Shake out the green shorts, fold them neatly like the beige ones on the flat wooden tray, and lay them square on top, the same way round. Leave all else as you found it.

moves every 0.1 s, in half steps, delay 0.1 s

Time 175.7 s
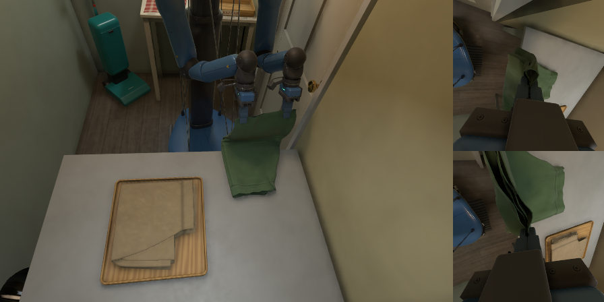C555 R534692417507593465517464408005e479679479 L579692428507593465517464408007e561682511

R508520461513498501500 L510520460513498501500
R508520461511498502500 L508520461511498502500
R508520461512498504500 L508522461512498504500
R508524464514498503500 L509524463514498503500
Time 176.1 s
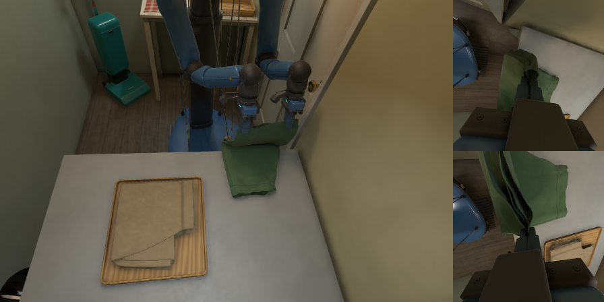C555 R536697407505597474519474405005e483676471 L581697418505597474520474405007e564678500

R508526464516498502500 L508524464516500502500
R506528465518498502500 L506526465517500504500
R506528465518500502500 L506528465517500504500
R507528467517500504500 L507530467517500504500
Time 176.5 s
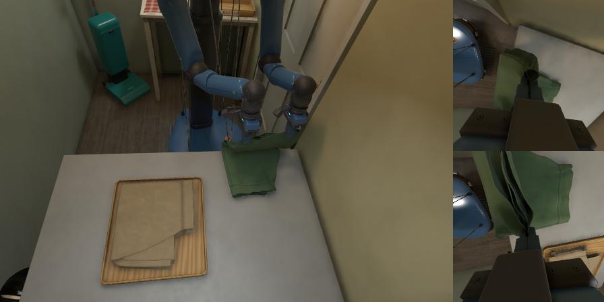C555 R538703399503599487521487403005e487671462 L583703410503599487521487403007e566672490

R508530468517500504500 L507530470517500504500
R506532472518500505500 L506532472517500504500
R505534475518500502500 L506534472517500504500
R505538475514500503500 L505536475514500503500
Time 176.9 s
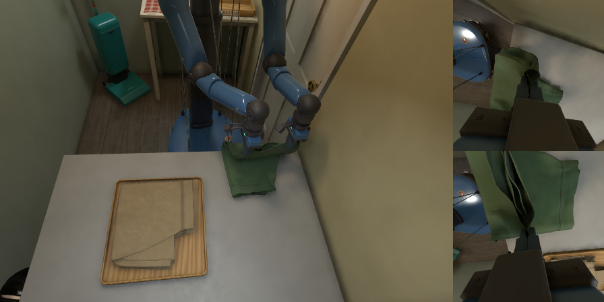C555 R539709393500600499521499402005e490665455 L585709404500600499521499402007e568666481

R504540476508500502500 L505538478508500502500
R504538481506500501500 L504538481506500501500
R505534485504500500500 L504536483504500502500
R502530489503500501500 L502532489503500501500
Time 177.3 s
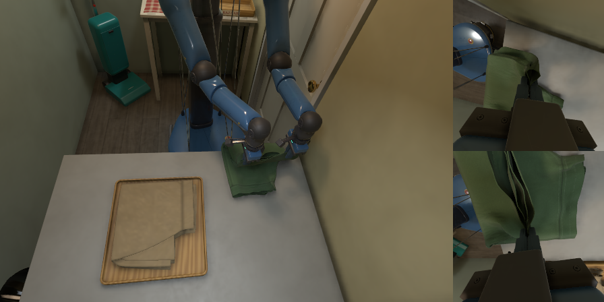C555 R540718388498600507521508402005e493658448 L586718399498600508521508402007e569658473

R501528490503500501500 L502528492
R500524493 L501524494502500499500
R501518497502500499500 L500518496503500501500
R500510500 L499510498
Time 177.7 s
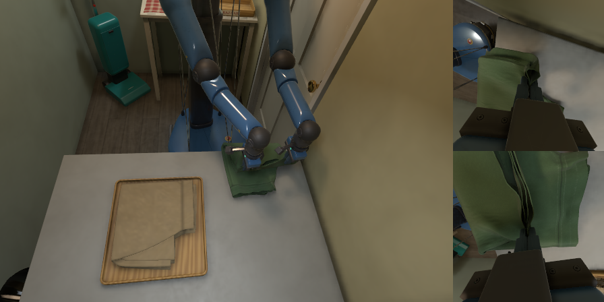C555 R541724386498600510521510403005e495654444 L586725397498599510521510403007e570654468

hold
R499500503
R499500503
hold
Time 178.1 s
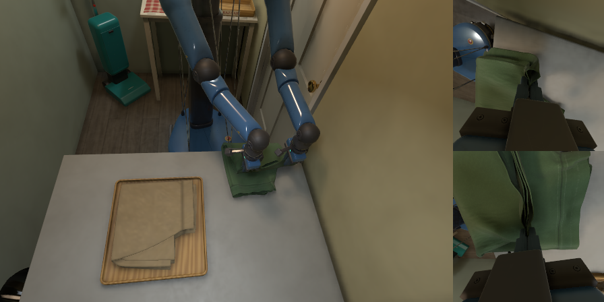C555 R541726386498599510521510403005e495653443 L586726397498599511521511403007e571652467

hold
hold
R501500494 L500502500
R503500486 L500504500
R504500483498500501500 L500504500
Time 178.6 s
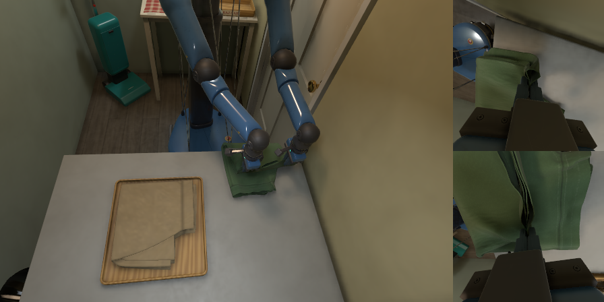C555 R541726385498599510521510403005e496651442 L586726397498599511521511403007e571652467

R503502486497500499510 L500504500500500500503
R502500489497500499505 L502502499
R502498492497500499516 L502500496498500501514
R502496492 L501498494497500499500
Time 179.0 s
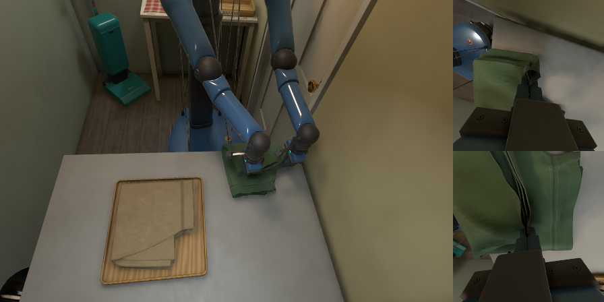C555 R542727382498600508521509403007e497648440 L586727396498599510521511403007e571651466

R501496494500500500518 L500496493499500498525
R501496494 L500496493
R501500494497500499510 L500498493498500501510
R502498492 L501498494
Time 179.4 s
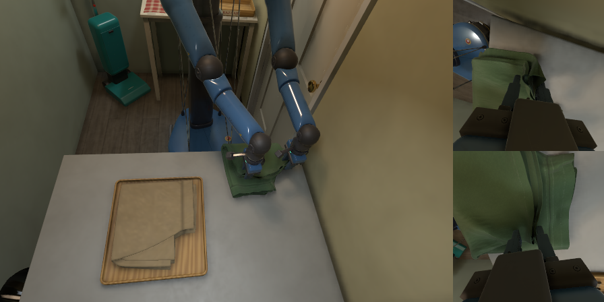C555 R542726380498600508520508402039e498646439 L587727395498600510521510403039e571649465

R501496494500500500505 L501496494499500498505
R502486492497500499500 L502486489497500499500
R502480489497500499508 L501478487497500499508
R502470489494500499500 L502464489494500499500
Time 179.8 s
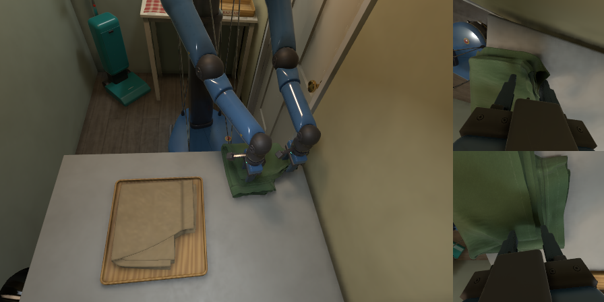C555 R542725379499600506521506402047e498645438 L587726393498600508521508402047e571648464

R502458492492500498504 L500454493492500498503
R498452504490500499500 L499448503489500498500
R495448510489500498500 L496448512486500497500
R495466510492500498500 L496468512489500498500
